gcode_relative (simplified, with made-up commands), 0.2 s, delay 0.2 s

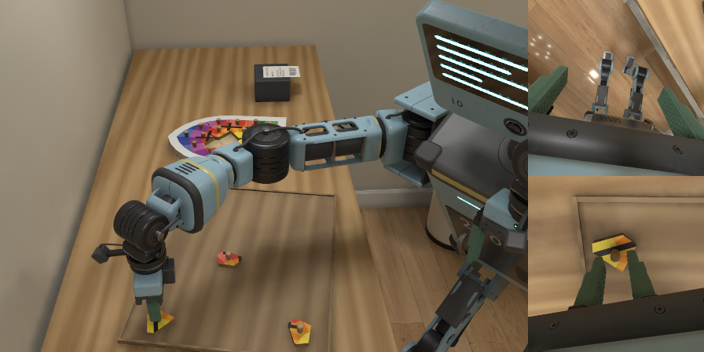R 680 -374 52, 0 0 -100, -57 -82 0, 27. L 350 107 289, 0 0 -100, 0 -100 0, 110. Base. Camera 1004 322 915, -52 -61 -60, -76 66 -1

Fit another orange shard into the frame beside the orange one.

T1 G91 G1 X0.5 Y-0.2 Z-7.1
